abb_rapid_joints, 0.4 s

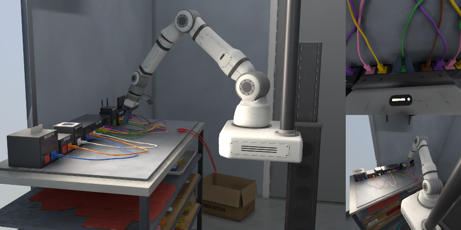R joints 20 44 97 18 21 -37, 672 -193 44, 35 0 -94, -1 100 -1, 10. Torso joints 546. Base. Camera -19 1758 434, 22 -96 -17, -97 -23 0
MoveAbsJ [19.7,44.0,96.9,18.4,20.8,-36.7], vmax, fine, tool0;
g_MoveTo 9.8;
Set_torso [546.1];
Set_base [0.0,0.0,0.0];

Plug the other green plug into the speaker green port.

MoveAbsJ [19.3,45.1,94.3,16.9,22.2,-34.7], vmax, fine, tool0;
g_MoveTo 0.0;
